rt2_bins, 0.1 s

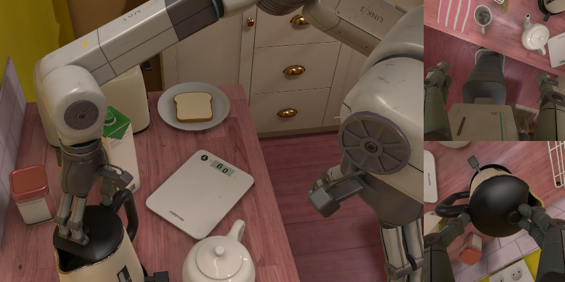R 648 -384 1151, 9 8 -99, 74 66 12, 73, tips 0 -46 146, 12 43 146, -12 44 146. L 412 -56 1379, 0 0 -100, 0 -100 0, 126, tips 0 75 145, 12 -74 147, -12 -74 147. Camera 683 134 1834, -31 -62 -72, -90 44 1

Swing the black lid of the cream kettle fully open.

0 127 128 126 128 128 128 122 128 128 128 128 125 128 128 125 128 128 128 128 128 128 128 0 128 128 128 128 128 128 128 128 128
